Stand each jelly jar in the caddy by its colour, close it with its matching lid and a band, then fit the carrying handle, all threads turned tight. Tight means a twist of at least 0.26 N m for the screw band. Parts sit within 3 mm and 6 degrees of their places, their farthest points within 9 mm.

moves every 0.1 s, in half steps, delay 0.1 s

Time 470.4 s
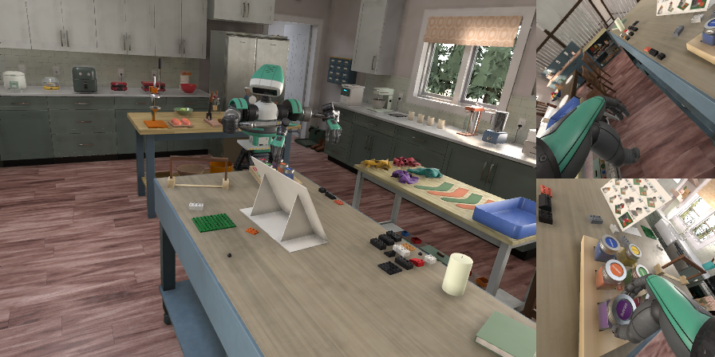C520 R528670798498600502467501405051t515514624i523579626m506580625r490543556l478542551e453626808 L610646838500600500459500591060t515491624i524416625m506415625r490460566l478461559e628626936

R498502502498496498500t501509499i499496500m500495499e492482499
R498502502498492498500t500499500i500501500m499500500
R500502502498488500500t499499500m500501500
R500502502500472500500t499498500i500501500m500502500
R500502500500452500500t499498500i500502500m501502500
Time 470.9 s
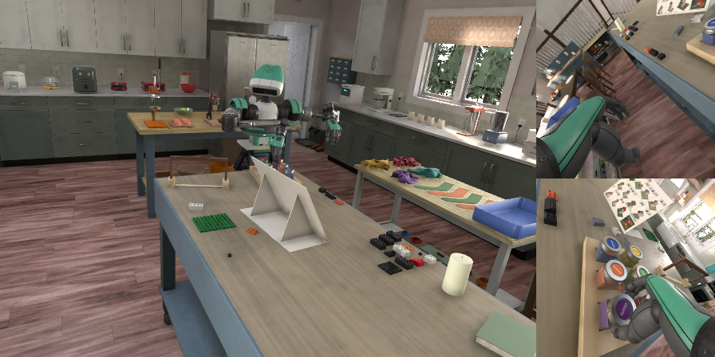C520 R528670798499600500472500404054t516512624i523581626m505582626r490543556l478542551e451624808 L610646838500600500459500591060t515491624i524416625m506415625r490460566l478461559e628626937

R498500500502424500500t500495500i500504500m500504500
R498498500500402500500t500493500i500507500m500506500r500499502l500499501e406492517
R496498501500390500500t500495500i500505500r500498506l501498505
R498498500500388498500m500502500r500498504l500499504
R498500500502390498500r500498506l500499503
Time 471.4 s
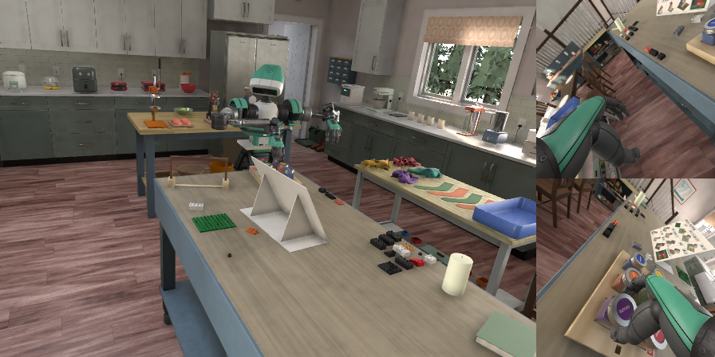C520 R528670798498600500539500408067t515505625i523588626m506588626r490542558l478540553e433623811 L610646838500600500459500591060t515491624i524416625m506415625r490460566l478461559e628625937

R500500498502392498500r500499505l501498503e441500525
R500498498502396498500l501499503
R500498498502398498500
R500498498502398498500t500501500r500500501l500500501
R502498498502398498500r500500501l500500501
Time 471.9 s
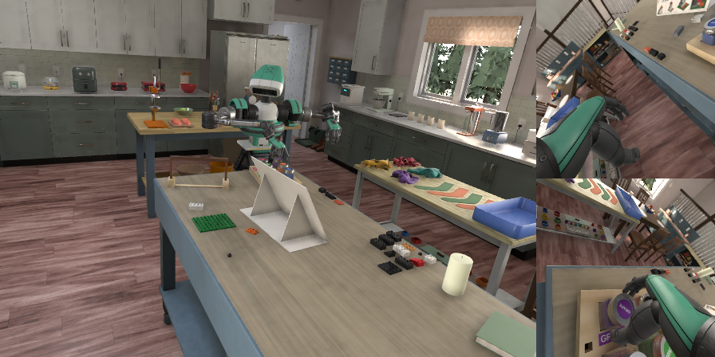C520 R528670798499600499597501477068t515505624i523588626m506588626r490540565l479539558e421624816 L610646838500600500459500591060t515491624i524416625m506415625r490460566l478461559e628626936

R502498498502396500500l500500501
R502500500500392500500e567514476
R502500500500400498500i500501500
R500498500500420498500t501512500i500495500m500494499r500500499
R500500500500448500500t500502500i500499500m500498500r500500501
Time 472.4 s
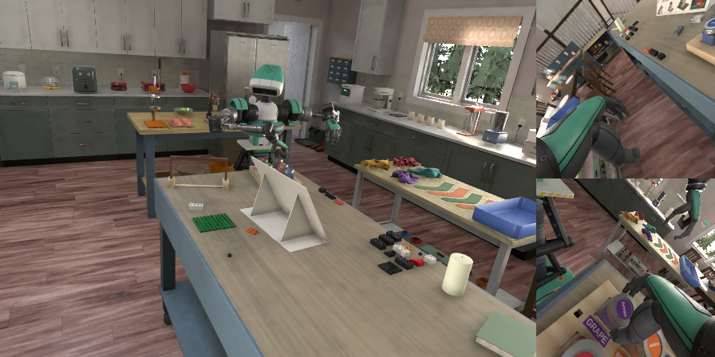C520 R528670798501600499578500563068t515505624i523588626m506588626r490540566l478539559e434628811 L610646838500600500459500591060t515491624i524416625m506415625r490460566l478461559e628626936

R498500500500476502500t500508500i500496500m500495500r500500499
Rt500497500i500499500m500501501r500500501
R500498500500500500500i500499500m500501500
Rt500496500
hold
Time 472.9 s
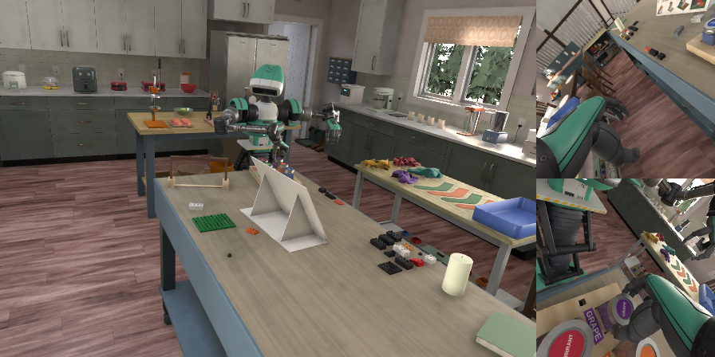C520 R528670798501600500561500579059t515510625i523585626m506585626r490540566l478539559e440629810 L610646838500600500459500591060t515491624i524416625m506415625r490460566l478461559e628626937

Rt500504500i500496500m500495500
R498500502
R498498502500502500500i500496500m500495500
R498498502500506500500t500499500i500496500m500495500
R500498500500518500500t501509499i500496499m500495499r500500499
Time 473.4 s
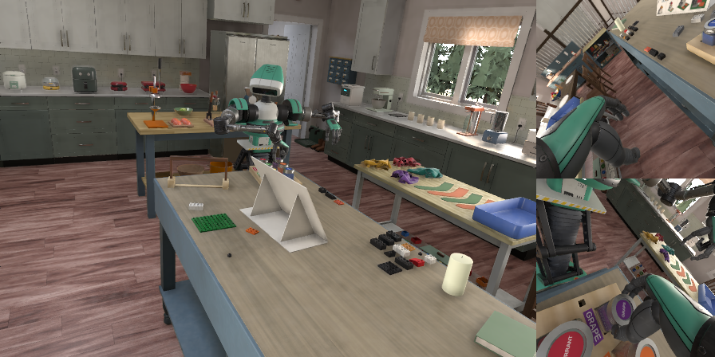C520 R528670798501600500563500578055t515511625i524581626m506581626r490540567l478539559e440629810 L610646838500600500459500591060t515491624i524416625m506415625r490460566l478461559e628626937

R500500500500538500500t502530494i499486498m500486496r500500497l501501498
R498500500500564500500t505549484i498478495m500478493e446490514
R498500500498588500500t505551481i498475495m500476492r500500497l501501497
R498500502498602500500t505548483m500476492r500500497
R500500502500606500500t504541487i497478496m500479494r500500497l500500498
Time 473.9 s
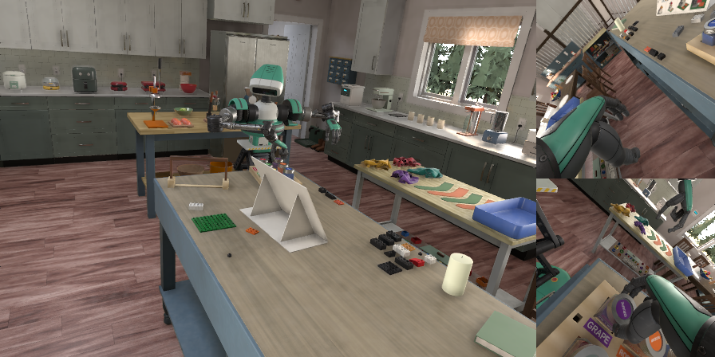C520 R528670798500600499593501538049t515515624i525579625m506580625r490540563l479540556e430627813 L610646838500600500459500591060t515491624i524416625m506415625r490460566l478461559e628626937

R500500502500602498500t504533492i497482497m499482496r500500497l500500498e460476517
R500500502500600500500t504525495i497487498m499486497r500500497l500500498
R500500502500600500500t504517498i498491499m500491498l500501498e498498500
R500502502500604500500t503511499i499494500m501493499r500501497l500501498
R500502502498608500500t503509499i499495499m501494499l500501498
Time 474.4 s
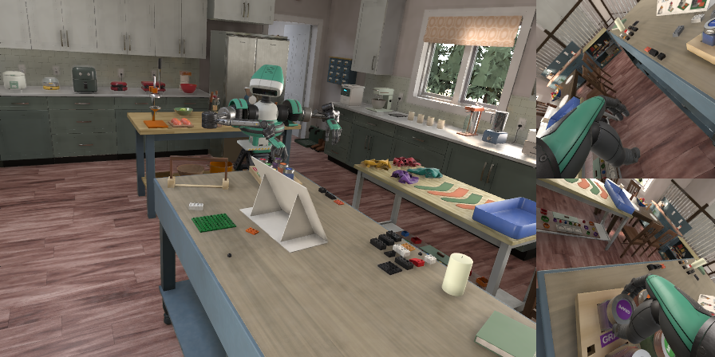C520 R528670798500600500583500444051t514513625i524580626m506580625r490540559l479541553e422624816 L610646838500600500459500591060t515491624i524416625m506415625r490460566l478461559e628626936

R500502502498612502500t503508499m501495499
R500502502498614502500t503513498i499493499m500492498r499502499
R502500502500614502500t503522497i499488499m500488498r499501500l500500501e605492471
R502500502500610502500t504533492i498482497m500482495e610488478
R500500502501592504500t504538490i498479497m500480495r500501500l500501500e591478486
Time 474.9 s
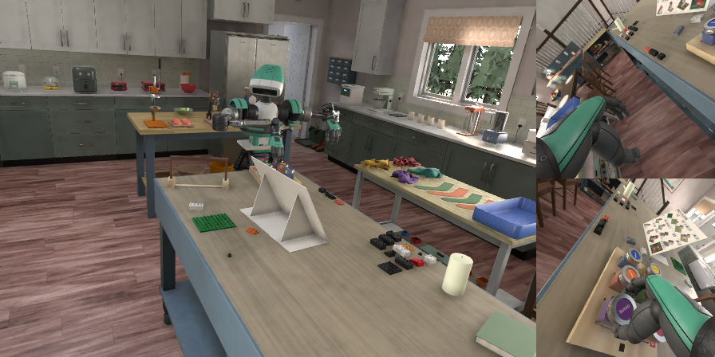C520 R528670798501600501509501400051t515514624i524580625m506580625r490542557l478541552e438624810 L610646838500600500459500591060t515491624i524416625m506415625r490460566l478461559e628626936

R500500502499568504500t504536491i498481497r500501499e572474493
R500500502499538504500t504533492i498482497m500482495l500500499
Rt504529493i497485497m500485496
Rt503523496i498488498m500488497r500500499
Rt503518498i498490499m500490498
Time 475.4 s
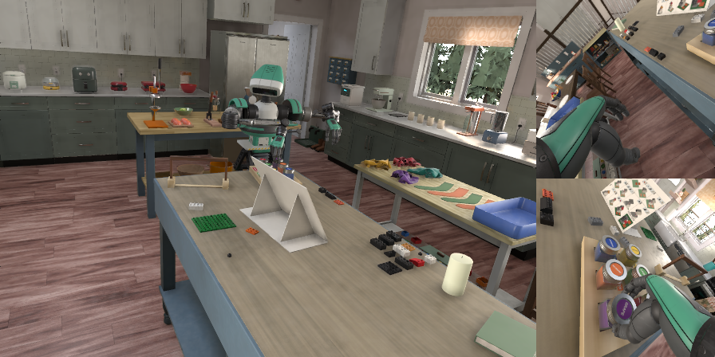C520 R528671798499600500468500405050t515514624i524580625m506580625r490543557l478541551e452620808 L610646838500600500459500591060t515491624i524416625m506415625r490460566l478461559e628626936

Rt501512499i499493500m500493499
R500500502502498500500t500504500i500497500m500497500e496486501
R500500502502496500500t499500500i500500499m500501500e494478501
R500500502500494500500t500499500i500501500e494480501
R500500502500488500500t500499500i500502500m500501500e492486501
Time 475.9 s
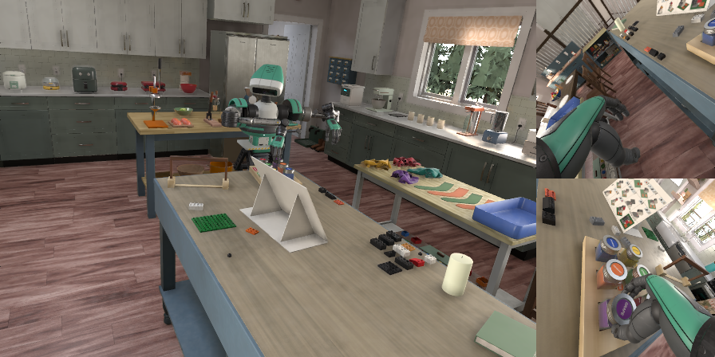C520 R528671798499600500471500404054t516512625i525582625m506582626r490543556l478541551e452617808 L610646838500600500459500591060t515491624i524416625m506415625r490460566l478461559e628626937

R500500502500472500500t500498500m500502500
R500500500500454500500t500494500i500504500m500505500r500499502l500500501
R498498500500428500500t500492500i499508500m501508500r500499504l501498503
R498498500500406500500t500494500i499507500r500499503l501498505
R498498500500394500500t500498500i499502500m501502500r500499506l501499503
